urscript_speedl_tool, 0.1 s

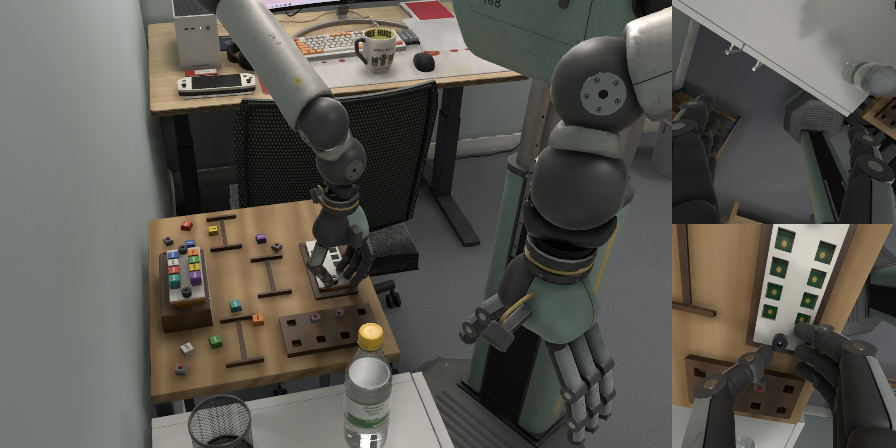R 10 771 877, -1 100 0, 85 1 52, 21, tips 0 -20 145, 23 19 147, 0 18 147, -23 19 147. L 200 535 458, 0 100 0, -65 0 76, 126, tips 0 76 145, 23 -74 147, 0 -74 147, -23 -74 147. Camera 1629, 0 60 80, 100 -1 0

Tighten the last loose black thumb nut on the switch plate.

speedl(in_tool([0.004, 0.015, -0.002, 0.00, 0.00, -2.03]), a=5) # right
rq_move(213) # right
set_thumb([0.000, 0.000, 0.000]) # right
set_index([0.000, 0.000, 0.000]) # right
set_middle([0.000, 0.000, 0.000]) # right
set_ring([0.000, 0.000, 0.000]) # right
speedl(in_tool([0.000, 0.000, 0.000, 0.00, 0.00, 0.00]), a=5) # left
rq_move(0) # left
set_thumb([0.000, 0.000, 0.000]) # left
set_index([0.000, 0.000, 0.000]) # left
set_middle([0.000, 0.000, 0.000]) # left
set_ring([0.000, 0.000, 0.000]) # left
